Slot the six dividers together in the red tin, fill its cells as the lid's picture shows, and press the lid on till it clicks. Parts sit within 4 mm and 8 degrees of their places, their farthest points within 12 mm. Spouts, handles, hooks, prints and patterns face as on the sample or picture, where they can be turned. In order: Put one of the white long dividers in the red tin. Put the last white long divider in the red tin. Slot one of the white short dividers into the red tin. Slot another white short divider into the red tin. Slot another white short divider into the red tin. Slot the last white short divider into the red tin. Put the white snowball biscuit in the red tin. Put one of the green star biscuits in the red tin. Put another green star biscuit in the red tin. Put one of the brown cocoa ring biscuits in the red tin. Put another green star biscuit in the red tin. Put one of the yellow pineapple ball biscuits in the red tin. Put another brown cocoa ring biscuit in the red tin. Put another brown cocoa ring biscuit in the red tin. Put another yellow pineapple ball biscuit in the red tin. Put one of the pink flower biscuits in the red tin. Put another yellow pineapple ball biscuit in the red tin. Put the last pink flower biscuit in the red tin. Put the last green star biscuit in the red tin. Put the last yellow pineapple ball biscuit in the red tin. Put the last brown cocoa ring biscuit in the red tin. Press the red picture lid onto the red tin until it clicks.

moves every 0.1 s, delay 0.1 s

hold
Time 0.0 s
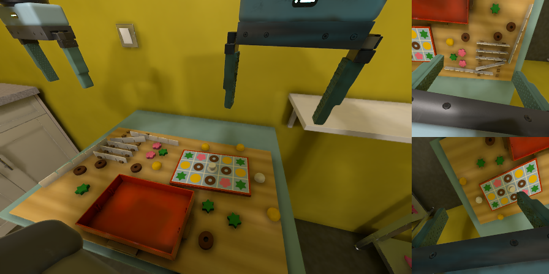C538 R524527298500600499408500539110e580495250 L424528335500600500408500538110e381494274 E522538

Re501504503
Re501509507
Re501512509
hold
Re500505504
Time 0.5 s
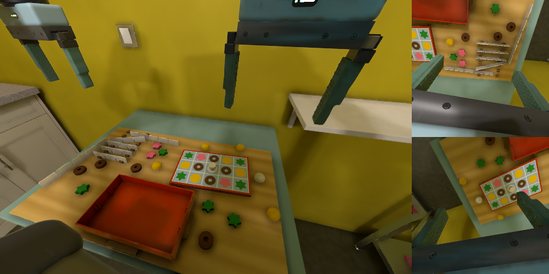C538 R524527298500600499408500539110e580498253 L424528335500600500408500538110e381494274 E522538

hold
hold
hold
B500501501
B499505502
B498511504
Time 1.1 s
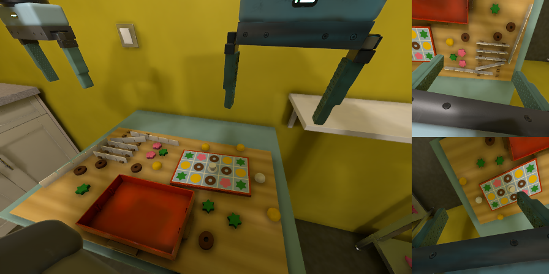C538 R524527298500600500408500539110e580499254 L424528335500600500408500538110e381494274 E522538

B498517506
B497521508
B496525509
B496529511
B495532512
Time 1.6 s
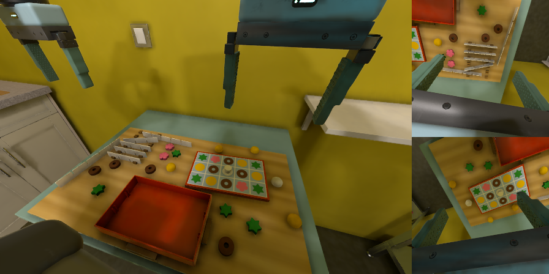C538 R524527298500600499408500539110e582499253 L424528335500600500408500538110e382494274 E522538

B495534513
B494535513
B494536514
B495535514
B495534513
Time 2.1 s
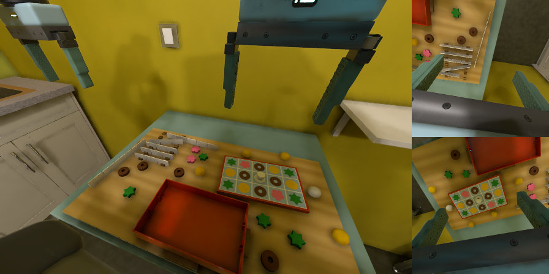C538 R524527298500600499408500539110e583499253 L424528335500600500408500538110e383494274 E522538

B495533512
B495531511
B496527510
B497523509
B497518507
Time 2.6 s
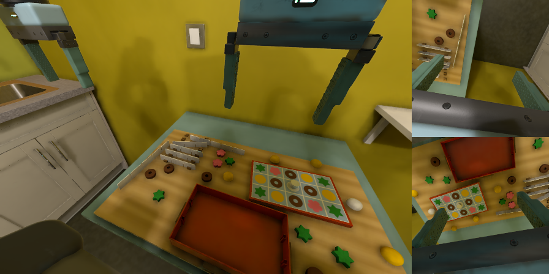C538 R524527298500600499408500539110e581499254 L424528335500600500408500538110e381494274 E522538

B498513505
B499509503
hold
hold
hold
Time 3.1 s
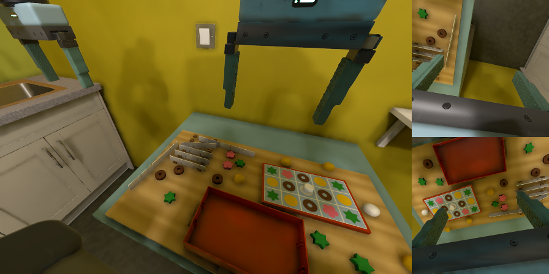C538 R524527298500600499408500539110e581499253 L424528335500600500408500538110e381494274 E522538

hold
hold
hold
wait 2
E494505
E481516
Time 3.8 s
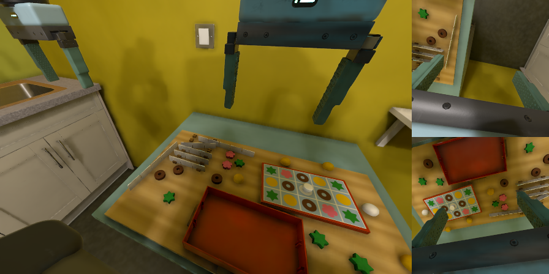C538 R524527298500600499408500539110e580499254 L424528335500600500408500538110e381494274 E522538

E471525
E473523
hold
hold
hold
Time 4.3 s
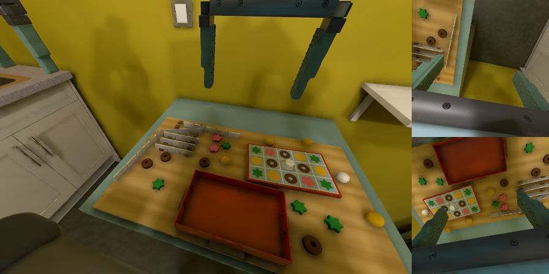C544 R516525301500600499404500528110e577497263 L412526326500600500404500528110e376492261 E516543

hold
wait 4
L498501500500499500500
L495502499500498499500
L492504498500497499500
L489505497500496499500e493505493
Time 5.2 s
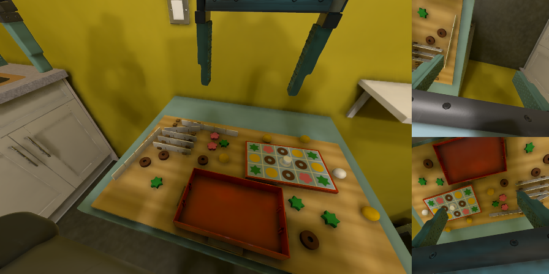C544 R515525301500600499404500527110e577497264 L410526325500600500403500525110e375493260 E515544

L487507496501495498500e491506491
L486509496501494497500e488510490
L485511496500494497500e488512491
L484514495500493496500e487514491
L484516494500492496500e485518490
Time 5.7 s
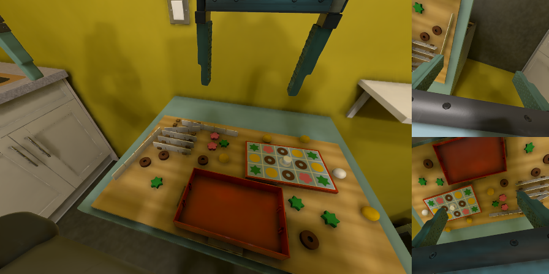C544 R515525301500600499404500527110e577497264 L403531323505600501401504516110e370498256 E515544

L485519494499493495500e485520491
L487522495499493494500e486522492
L490524495499493494500e486524493
L494526495498493494500e487526495
L498528496498494494500
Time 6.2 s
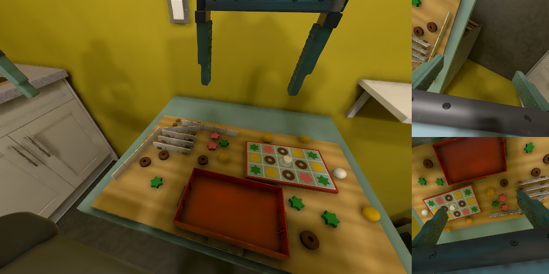C544 R515525301500600499404500527110e577497264 L396542320515599501401515502110e361509250 E515544

L503530498498495493500
L509530499498497493500e491531503
L514530500497498494500e493532507
L517529501497499494500e496531510
L517526504498501495500e498529511
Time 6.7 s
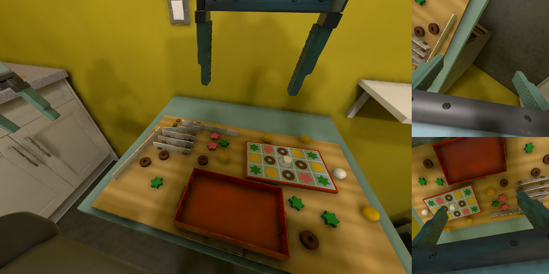C544 R515525301500600500404500527110e577497264 L399558319527596499404527493110e356526251 E515544

L517523506498503496500e501526516
L517522507498504497500e502523517
L520520508499505498500
L523517508500506499500e506520521
Re501498499 L525516508500507500500e509515522
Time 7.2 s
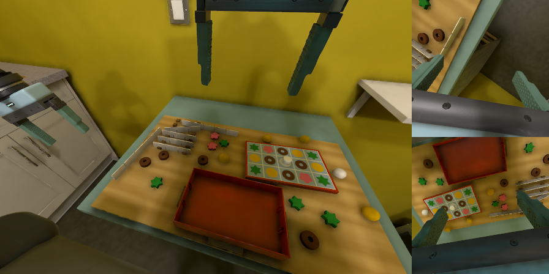C544 R515525301500600500404500527110e577497264 L409571322534594494406534497110e357540260 E515544

L526513509500507501500e510511524
L529510509500508502500e512508527
L527508508501508503500e513504525
L525506507502508504500e513501523
L524504507502508505500e514496523
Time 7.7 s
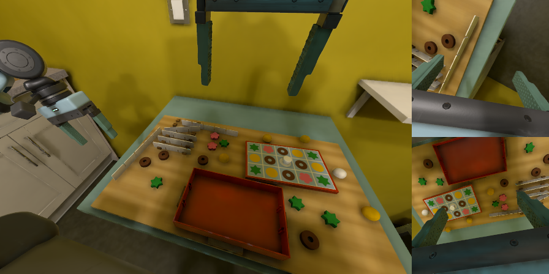C544 R515525301500600499404500527110e577497264 L423577327530595489406531510110e363546272 E515544

L523502507503507505500e514494521
L521500507503507506500e514493520
L519499506503507506500e514491518
L516498505504506506500e512490515
L514498505504505506500e510489512
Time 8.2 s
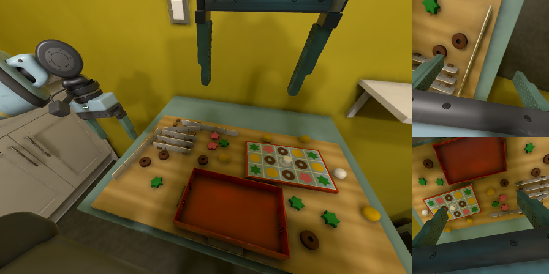C544 R515525301500600499404500527110e577497264 L436579331518598491405520525110e371543284 E515544

L511498504503505506500e511489512
L510496504503504506500e510488511
L508497504503503506500e509490510
L506497504503503505500e508491506
L505497503503503504500e507491505
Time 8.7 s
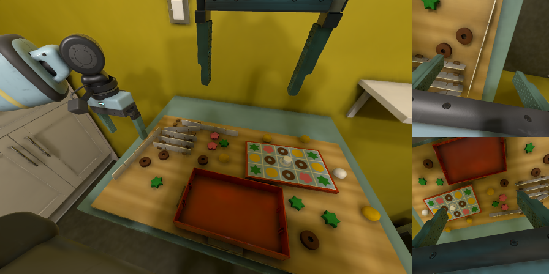C544 R515525301500600499404500527110e577497264 L442577333506600496406507534110e377537291 E515544

L504498502502502503500e506492504
L502498502502501502500e503495502
L501498501501501502500e503496502
hold
L500500500500500500500
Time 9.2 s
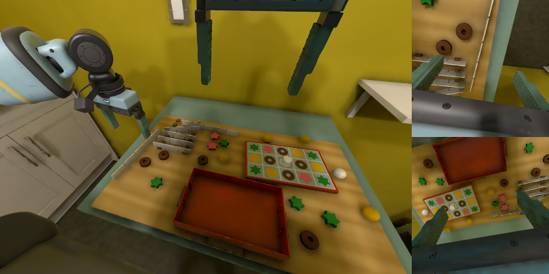C544 R515525301500600499404500527110e577497264 L443576334501600500407501537110e380533292 E515544

hold
hold
hold
R510501501500503500460 L500501500500500500460
R521503502500505500460 L500503500500500500460
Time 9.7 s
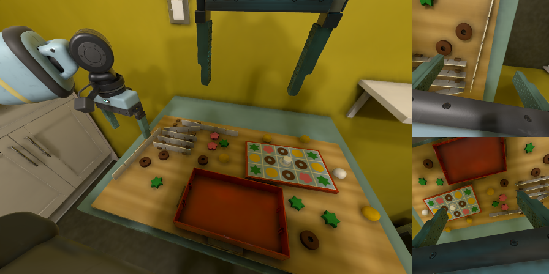C544 R516525301500600500404500528110e577497264 L444576334500600500407500538110e380533292 E515544

R532509504500508500460 L501504500500500500460
R539516505500510500460 L501504500500500500460
R542523506500511500460 L500505500500500500460
R541528505500511500466 L500506500500500500460
R540532505500510500500 L500506500500500500465
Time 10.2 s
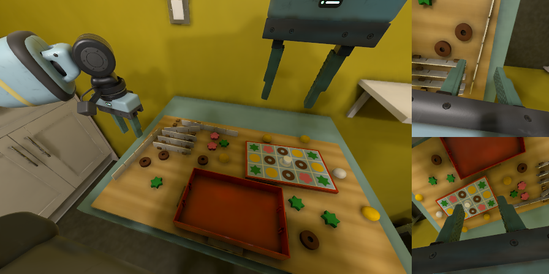C544 R535533303500600500410500544045e592502261 L444578334500600500407500538038e379534292 E515544

R538534505500509500500e532518488 L500505500
R537535504500509500500 L500505501
R536535504500510500500 L500505501
R535537505500510500500 L500505500
R535537505500509500500 L500506500
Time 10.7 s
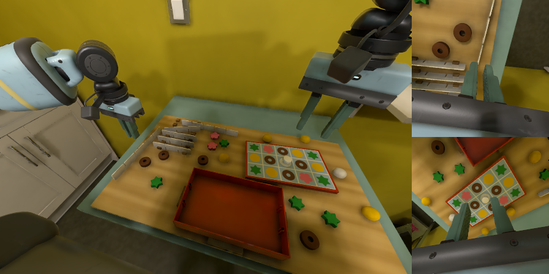C544 R556553306500600500420500560033e609513255 L444581334500600500407500538011e379535292 E515544

R535536504500509500500 L500506500
R536537504500509499500e519517486 L500505500
R537536505500509499500 L500505500
R537534505500509500500 L500505500
R539532505500510500500 L500506500
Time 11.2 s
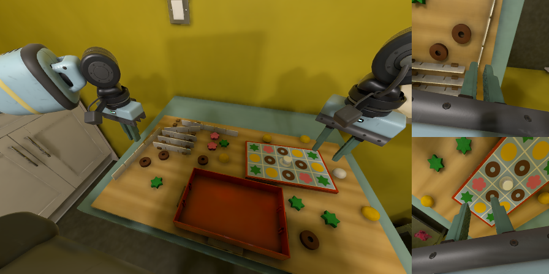C544 R576573308500600499432501573033e621524248 L444584334500600500407500538011e379536292 E515544

R541529505500511500504 L500505500
R542525505500511500500 L500505500
R540519505500510500500 L500505500
R534511504501509500500 L500504500
R525505503500507500500e504501492 L500503500
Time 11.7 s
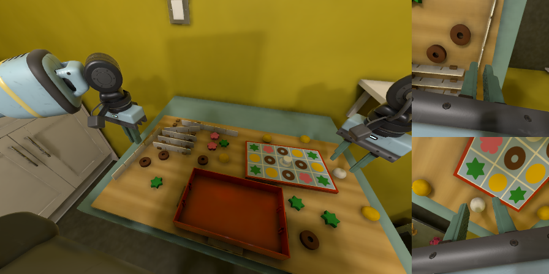C544 R598587310500600499447501585037e627533240 L444587334500600500407500538011e379537292 E515544

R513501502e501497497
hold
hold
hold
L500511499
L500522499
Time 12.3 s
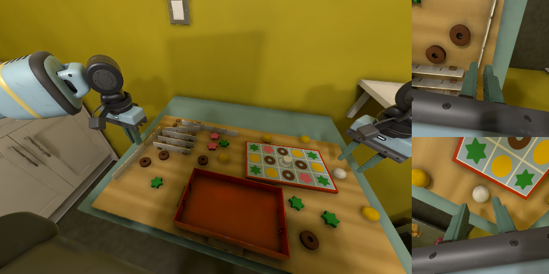C544 R603588311500600499451501587037e629533239 L444587334500600500407500538011e379537292 E515544

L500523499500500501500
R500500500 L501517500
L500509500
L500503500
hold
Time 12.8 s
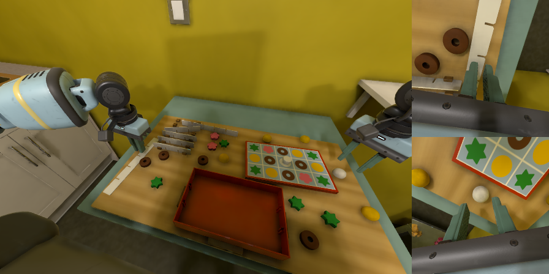C544 R603588311500600499451501587037e629533239 L444597334499600500407499538011e379541293 E515544

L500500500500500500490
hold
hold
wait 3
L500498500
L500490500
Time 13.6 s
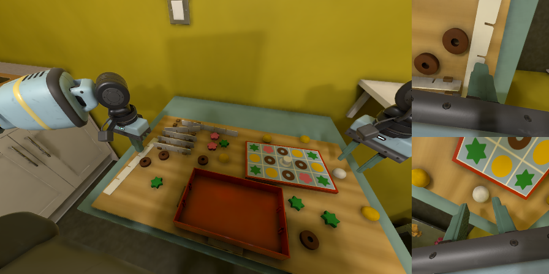C544 R603588311500600499451501587037e629533239 L444597334499600500407499538000e379541293 E515544

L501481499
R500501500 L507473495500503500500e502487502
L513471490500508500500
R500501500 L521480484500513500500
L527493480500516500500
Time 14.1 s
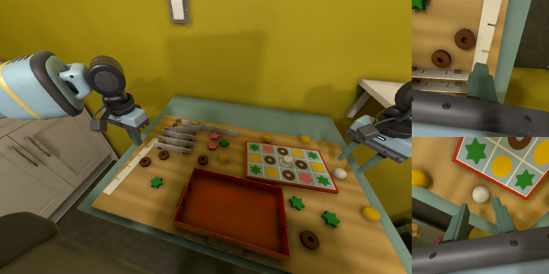C544 R603588311500600499451501587037e629533239 L447586332499600500410499543000e380536293 E515544

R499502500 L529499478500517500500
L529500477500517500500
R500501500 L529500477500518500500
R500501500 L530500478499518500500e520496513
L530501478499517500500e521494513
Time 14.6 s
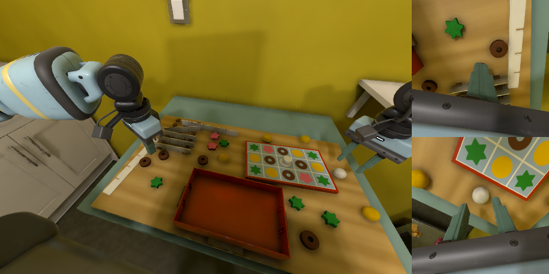C544 R603588311500600499451501587037e629534239 L462584320500600501428499569000e388535299 E515544

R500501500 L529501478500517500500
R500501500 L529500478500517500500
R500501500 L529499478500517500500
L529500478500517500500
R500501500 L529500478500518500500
